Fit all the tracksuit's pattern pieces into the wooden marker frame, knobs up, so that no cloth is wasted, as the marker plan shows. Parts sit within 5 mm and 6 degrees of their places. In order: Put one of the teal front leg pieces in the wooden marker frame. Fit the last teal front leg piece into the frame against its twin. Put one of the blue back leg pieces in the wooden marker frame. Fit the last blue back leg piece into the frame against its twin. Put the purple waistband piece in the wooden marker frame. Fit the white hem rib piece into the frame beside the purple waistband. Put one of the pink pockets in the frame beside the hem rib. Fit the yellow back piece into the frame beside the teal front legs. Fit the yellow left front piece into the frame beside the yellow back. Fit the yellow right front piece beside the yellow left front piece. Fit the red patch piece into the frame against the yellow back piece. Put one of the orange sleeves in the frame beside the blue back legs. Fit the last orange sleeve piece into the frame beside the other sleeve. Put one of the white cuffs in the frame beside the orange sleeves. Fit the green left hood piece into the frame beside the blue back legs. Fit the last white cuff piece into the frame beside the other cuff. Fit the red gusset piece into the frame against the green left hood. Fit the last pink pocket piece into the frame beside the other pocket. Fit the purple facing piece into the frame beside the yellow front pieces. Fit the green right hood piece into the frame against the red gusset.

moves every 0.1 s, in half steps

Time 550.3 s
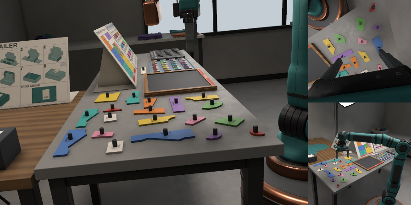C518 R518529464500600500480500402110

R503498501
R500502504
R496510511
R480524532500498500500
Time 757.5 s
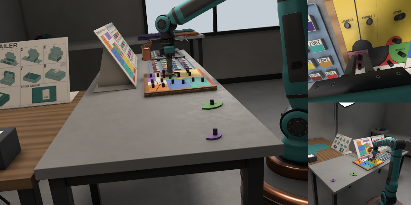C518 R507577618500600500510500400022

R501472497
R501454488
R505444473500502500500
R509450440500508500500
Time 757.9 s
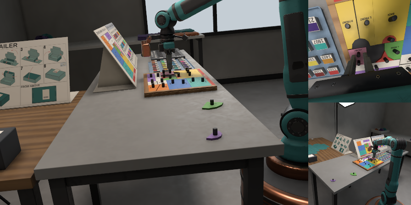C518 R507571616500600500510500400022

R510462406500512500500
R514478371500516500500
R516490348500518500500
R517496337500520500500
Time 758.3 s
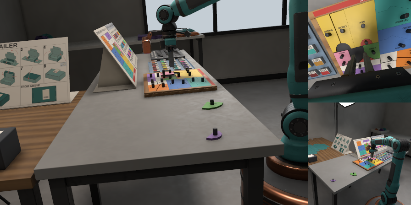C518 R509566597500600500501500400022

R519498331500522500500
R518498329498522501500
R518498329498522501500
R518500329498522501500
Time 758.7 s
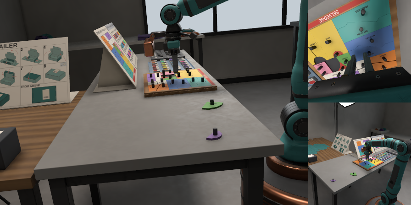C518 R512566568500600501488501401022

R517498332498520501500
R519498331497520499500
R519498331497520499500
R519500331497522499500
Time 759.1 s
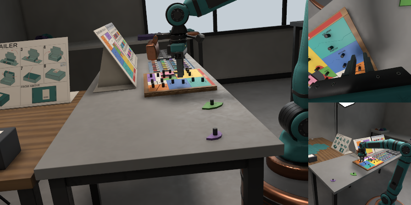C518 R515566540500600501476501403022

R519500331498522501500
R519498331498522501500
R518498329498522501500
R518498329497522499500
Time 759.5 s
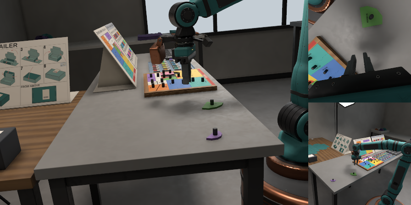C518 R518566511500600502464501407022

R518500329497522499500
R519500331497520499500
R519500331497520499500
R519498331497520499500
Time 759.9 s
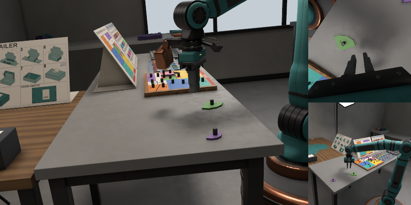C518 R521567482500600501452501412022

R518498329497522499500
R518500329497522499500
R518504334498522501500
R516512344498520501500
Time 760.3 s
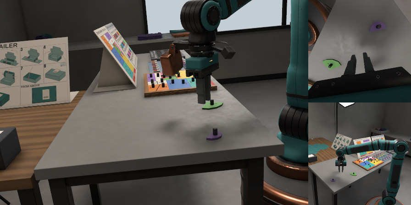C518 R524567453500600501441501419022

R516520362497518499500
R512526396497512499500
R507526432497508499500
R503524465
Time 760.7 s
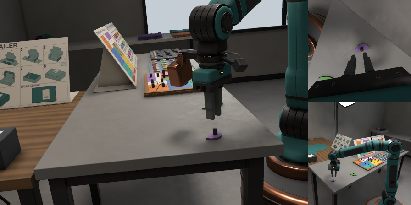C518 R526571433500600501435501424022

R502518486
hold
R502504499498500501500
hold
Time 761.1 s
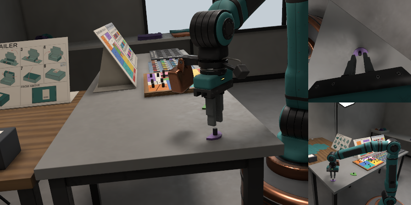C518 R526574431500600500434500425022

hold
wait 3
R504498503
R504498505
hold
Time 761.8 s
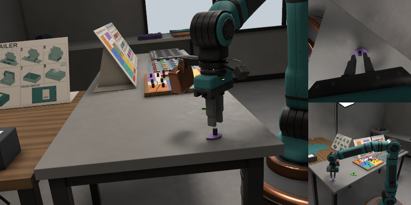C518 R526574431500600500434500425022

hold
hold
R501506502
R499518503
R499528503
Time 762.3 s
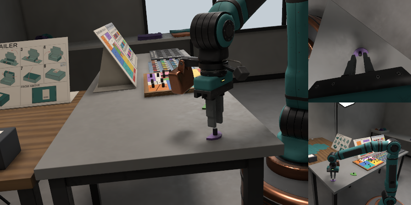C518 R526575431500600500434500425022

R501530502
R500524500
R502516499
R503508501
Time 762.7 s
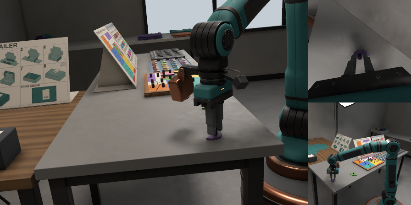C518 R526580431500600500434500425022

hold
hold
R501498502500500500478
hold
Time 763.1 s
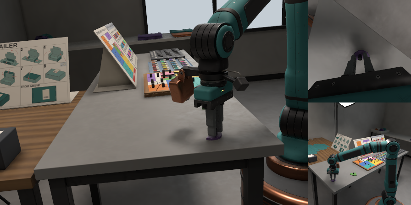C518 R526581431500600500434500425016

hold
hold
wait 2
R503478501
R503456505
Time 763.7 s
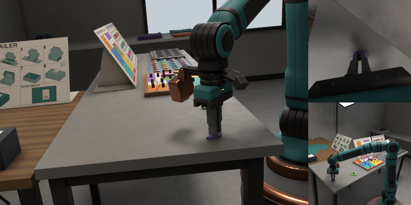C518 R526579431500600500434500425011

R501426520500498500500
R499412540500496500500
R498420579500492500500
R495442615500488500500
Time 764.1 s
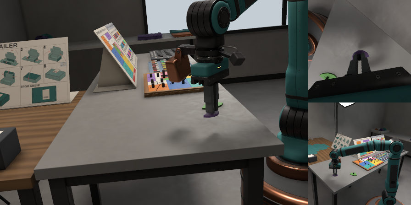C518 R525566440500600500437500423011

R494468645500486500500
R494484663501484502500
R493494670501482502500
R493498674501482502500
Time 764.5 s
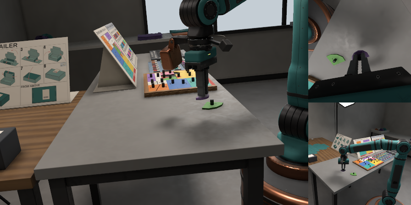C518 R524564467500600499445499417011

R493500674503482501500
R493498674503482501500
R493498674503480501500
R491498675503482501500
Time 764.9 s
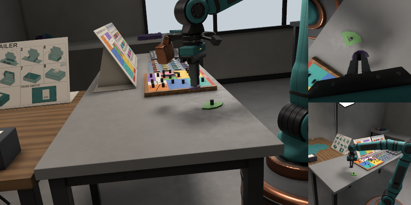C518 R522563497500600499454499411011

R491500675503482501500
R491498675503482501500
R493498674503482501500
R493500674503482501500
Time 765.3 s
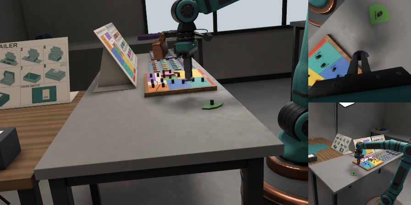C518 R520563526500600498464499407011

R493500674503482501500
R491498675503480501500
R491498675504480500500
R491498675504482500500
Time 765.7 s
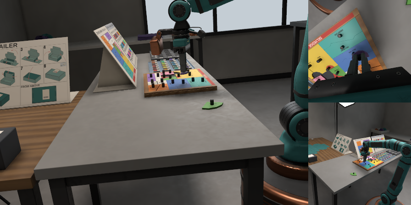C518 R518563556500600499475499403011

R493500674504482500500
R493500674503482501500
R493500674503482501500
R491500675503482501500
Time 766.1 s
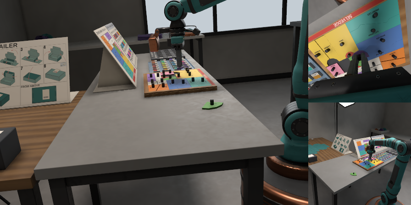C518 R516564586500600499485499401011

R490500669503482501500
R491504657502482499500
R494510627502486499500
R498518592504490498500
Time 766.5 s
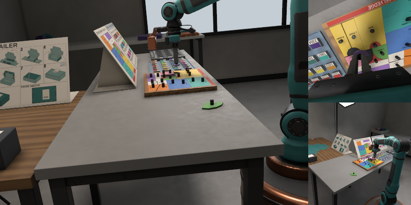C518 R514565611500600499494499400011

R498522552
R499524525
R499520507
R500516500
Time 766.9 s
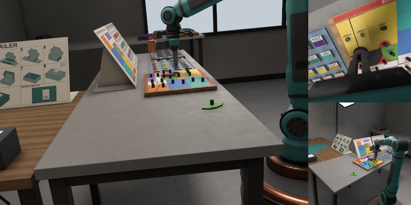C518 R514569616500600500496500400011

R501510497
hold
hold
R502498499
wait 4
R500498496
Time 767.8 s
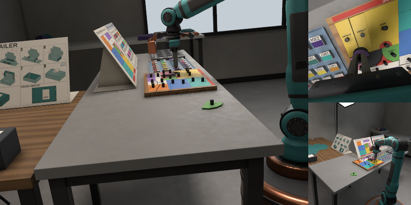C518 R514570616500600500496500400011

hold
hold
hold
hold
R502496499498504501500
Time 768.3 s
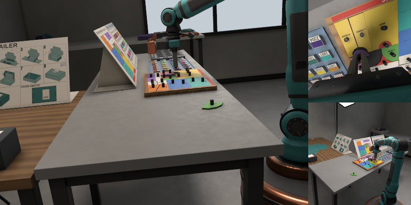C518 R514570615500600500496500400011

R504494498498508501500
R504492498501510502500
R501492497501512502500
R501496497
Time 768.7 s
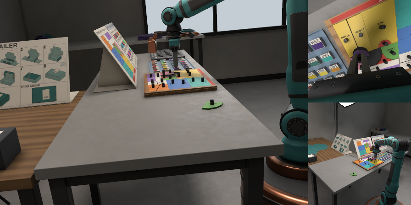C518 R514569615499600500490500401011

hold
hold
hold
R502506499500500500505
R502512499
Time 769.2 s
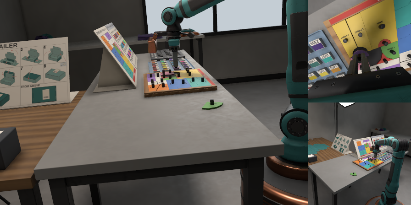C518 R514570615499600500489500401011

R502518499
R502516499
R502512499
R502508499
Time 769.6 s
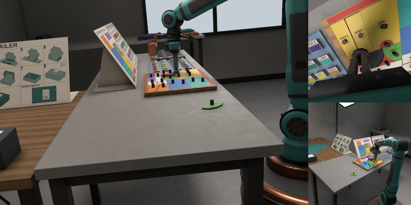C518 R514573615500600500489500401011

hold
hold
hold
R501500497
R501502497
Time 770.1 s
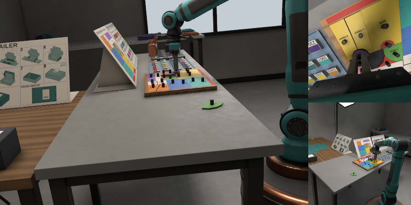C518 R514574615499600500489500401011

R501508497
R502510499
R503510501
R504508500502500499500
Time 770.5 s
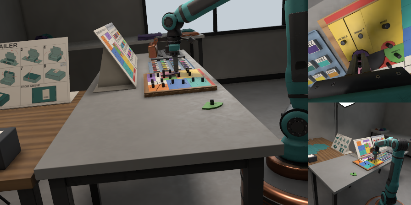C518 R514576615500600500489500401011

hold
R504504498
R502502499500500500500
hold
hold
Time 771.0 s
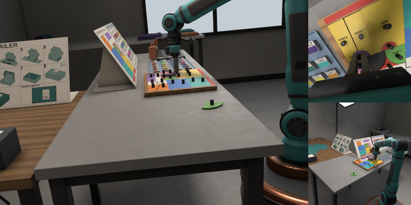C518 R515576616500600500489500401011

R502502499500500500511
hold
hold
hold
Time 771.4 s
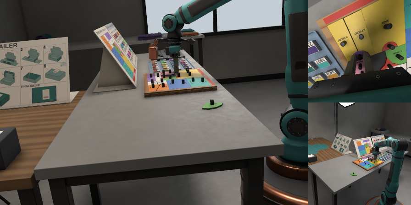C518 R515577616500600500489500401022

hold
hold
R501484497
R501472497
R504454489
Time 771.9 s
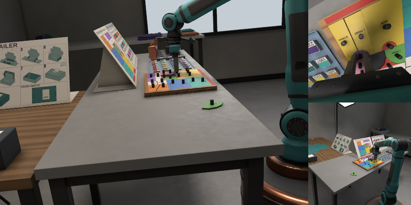C518 R515575616500600500489500401022

R506448475
R511452444
R515464411500502500500
R520478375
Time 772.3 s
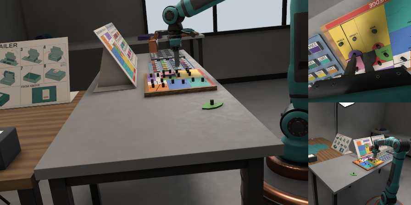C518 R516568608500600500489500401022

R526488355500504500500
R527496343
R528498340498504501500
R527498339
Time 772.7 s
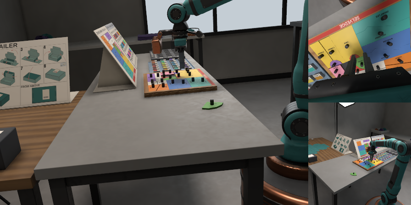C518 R520566582500600501487501401022

R529498338498504501500
R529500338
R529500338498504501500
R529498338
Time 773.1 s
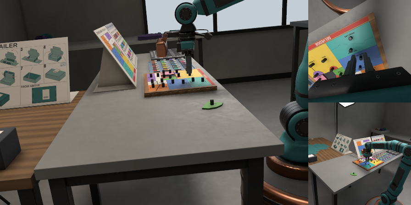C518 R525567555500600501485501401022

R529498338497504499500
R529498338
R527500339497504499500
R527500339
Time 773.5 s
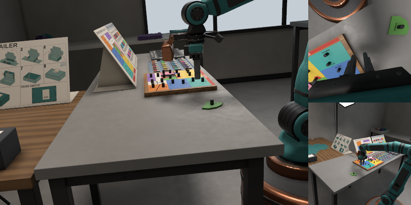C518 R530567527500600501483501401022

R528502340
R526510350498502501500
R523518367497504499500
R518526398
